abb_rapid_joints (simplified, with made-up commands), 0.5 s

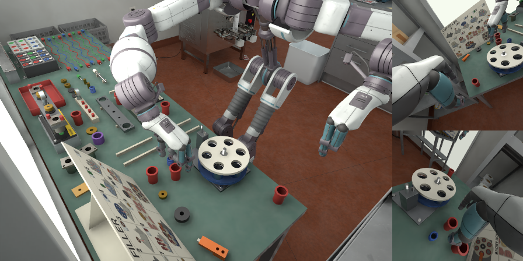R joints 103 2 -84 65 105 -64 -49, 713 292 90, -1 0 -100, -27 96 0, 55, tips 21 6 153, 21 109 155, 9 54 93. L joints 120 120 -88 129 82 -61 17, 416 598 226, 0 0 -100, -100 -9 0, 27, tips 21 -25 153, 22 -90 155, 9 -54 93. Torso joints 468. Base. Camera 1019 753 710, -48 -57 -67, -78 62 3
T_ROB_R: MoveAbsJ [102.9,1.8,-84.4,65.4,104.6,-63.9,-48.9], v10, fine, tool0;
T_ROB_R: g_MoveTo 55.0;
T_ROB_R: Set_thumb [21.0,6.2,153.1];
T_ROB_R: Set_index [21.1,109.1,154.5];
T_ROB_R: Set_middle [8.9,54.0,93.1];
T_ROB_L: MoveAbsJ [119.7,119.5,-88.0,129.1,81.9,-61.2,16.7], v10, fine, tool0;
T_ROB_L: g_MoveTo 26.6;
T_ROB_L: Set_thumb [21.4,-25.4,153.1];
T_ROB_L: Set_index [21.8,-90.5,154.9];
T_ROB_L: Set_middle [8.5,-54.5,92.9];
Set_torso [468.3];
Set_base [0.0,0.0,0.0];

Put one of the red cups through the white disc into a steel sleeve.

T_ROB_R: MoveAbsJ [102.1,1.6,-84.4,64.7,104.2,-63.6,-49.5], v30, fine, tool0;
T_ROB_R: g_MoveTo 34.2;
T_ROB_R: Set_thumb [22.0,23.3,153.1];
T_ROB_R: Set_index [22.1,90.9,154.6];
T_ROB_R: Set_middle [8.9,54.0,91.1];
T_ROB_L: g_MoveTo 26.9;
T_ROB_L: Set_thumb [21.2,-24.8,153.1];
T_ROB_L: Set_index [21.7,-90.3,154.9];
T_ROB_L: Set_middle [8.5,-54.6,93.2];
